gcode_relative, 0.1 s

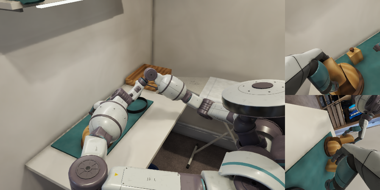R 865 -244 144, 61 6 -79, -10 99 -1, 68, tips 22 13 153, 30 102 155, 5 102 154. L 838 21 186, 17 2 -99, -98 -7 -17, 48, tips 22 -24 153, 30 -92 154, 6 -93 154. Base. Camera 129 717 936, 46 -72 -52, -85 -53 -1

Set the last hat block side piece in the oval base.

T1 G91 G1 X0.0 Y0.0 Z0.0 A0.0 B0.0 C0.0 S68.6
T2 G91 G1 X0.2 Y0.5 Z-3.9 A-0.1 B0.2 C0.2 S33.5
